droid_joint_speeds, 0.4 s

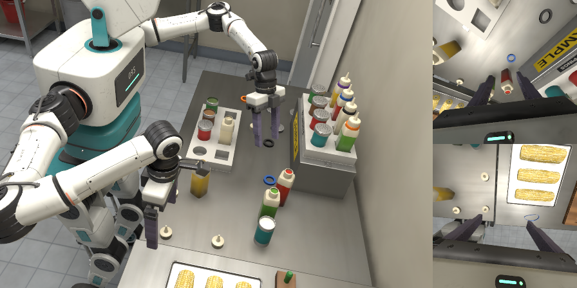R joints 108 76 -89 119 -77 103 -135, 360 -345 1057, 0 0 -100, 0 -100 0, 128. L joints 107 27 -103 83 -79 69 16, 576 79 1035, 24 -21 -95, 63 77 -1, 67. Torso joints 389. Base. Camera 526 -849 1780, -9 75 -66, 97 21 11

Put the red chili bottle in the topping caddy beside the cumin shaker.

[0.00, 0.00, 0.00, 0.00, 0.00, 0.00, 0.00, 0.00, -0.15, -0.95, -0.07, -1.26, -0.09, 0.06, 0.64, 0.48, 0.000, 0.000, 0.000, 0.000]
